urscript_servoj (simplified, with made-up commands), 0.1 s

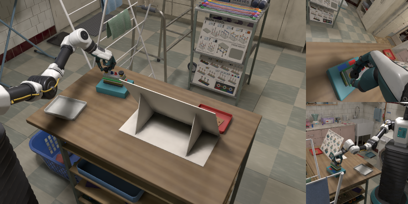R joints 57 10 48 -27 -86 61, 639 -423 130, 0 0 -100, 32 -95 0, 24, tips 13 26 124, 24 65 126, 7 64 125, -9 40 59, -21 39 53. Torso joints 360. Base. Camera -612 -786 993, 76 7 -65, 9 -100 -1
servoj([0.9982, 0.1710, 0.8410, -0.4763, -1.5096, 1.0682])
rq_move(192)
set_thumb([0.013, 0.026, 0.124])
set_index([0.024, 0.065, 0.126])
set_middle([0.007, 0.064, 0.125])
set_ring([-0.009, 0.040, 0.059])
set_little([-0.021, 0.039, 0.053])
set_torso([0.360])
set_base([0.000, 0.000, 0.0000])

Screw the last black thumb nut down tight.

servoj([0.9388, 0.1980, 0.9681, -0.3792, -1.4747, 0.8731])
rq_move(168)
set_thumb([0.014, 0.022, 0.124])
set_index([0.024, 0.071, 0.126])
set_middle([0.007, 0.069, 0.125])
set_ring([-0.009, 0.040, 0.062])
set_little([-0.021, 0.039, 0.055])
set_base([0.000, 0.000, 0.0001])
